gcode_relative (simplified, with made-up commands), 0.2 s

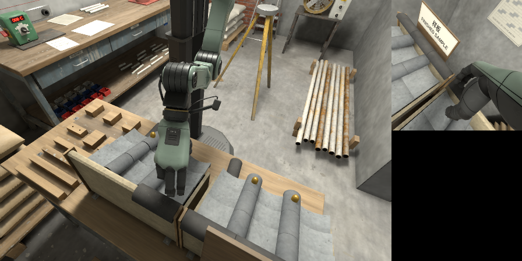R 357 -680 289, 0 -2 -100, 48 -88 1, 68, tips 19 12 149, 31 100 150, 8 99 150, -14 49 80. Base. Camera 557 -910 788, -38 58 -72, 81 58 3

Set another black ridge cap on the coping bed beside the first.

G91 G1 X2.8 Y37.2 Z-15.9 A-0.2 B0.0 C8.4 S68.2
